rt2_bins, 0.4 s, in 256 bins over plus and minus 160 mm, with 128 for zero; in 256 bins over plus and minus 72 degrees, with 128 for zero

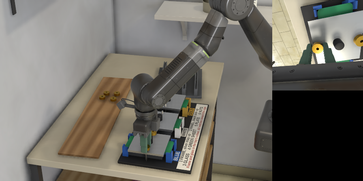R 493 359 69, 0 0 -100, 3 -100 0, 26. Base. Camera 17 1526 948, 35 -81 -47, -92 -39 -2

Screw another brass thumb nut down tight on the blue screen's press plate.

0 128 128 128 128 128 43 255 128 128 128
